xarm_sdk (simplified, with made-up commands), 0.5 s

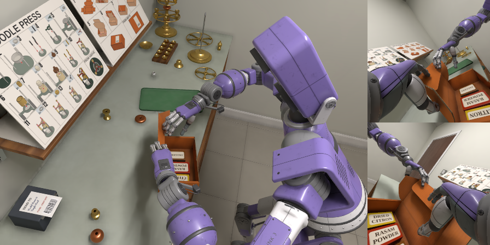R 474 -80 172, 32 47 -82, 45 69 57, 75, tips 15 2 125, 21 92 126, 4 92 125, -12 94 121. L 484 82 183, 29 -52 -80, -39 70 -59, 77, tips 15 -3 124, 24 -95 125, 2 -96 125, -12 -92 121. Base. Camera 320 701 1000, 12 -71 -69, -97 -24 8
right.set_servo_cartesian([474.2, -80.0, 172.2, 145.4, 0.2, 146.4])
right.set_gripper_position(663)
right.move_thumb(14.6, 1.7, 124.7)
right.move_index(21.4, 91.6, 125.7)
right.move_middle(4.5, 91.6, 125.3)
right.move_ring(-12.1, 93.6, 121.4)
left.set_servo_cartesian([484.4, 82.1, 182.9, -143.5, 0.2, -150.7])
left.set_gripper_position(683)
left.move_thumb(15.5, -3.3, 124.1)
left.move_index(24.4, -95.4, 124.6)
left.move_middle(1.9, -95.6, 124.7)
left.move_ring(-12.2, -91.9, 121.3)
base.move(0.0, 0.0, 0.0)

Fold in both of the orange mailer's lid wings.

right.set_servo_cartesian([448.5, -80.6, 139.5, 138.0, -0.3, 159.6])
right.set_gripper_position(668)
right.move_thumb(14.6, 1.5, 124.7)
right.move_index(21.4, 91.8, 125.6)
right.move_middle(4.8, 91.9, 125.3)
right.move_ring(-12.2, 92.5, 121.3)
left.set_servo_cartesian([455.7, 85.7, 142.2, -137.8, -0.2, -165.1])
left.set_gripper_position(526)
left.move_thumb(14.7, -1.8, 124.1)
left.move_index(20.0, -87.0, 126.2)
left.move_middle(7.2, -82.6, 125.5)
base.move(0.2, 0.0, 0.0)
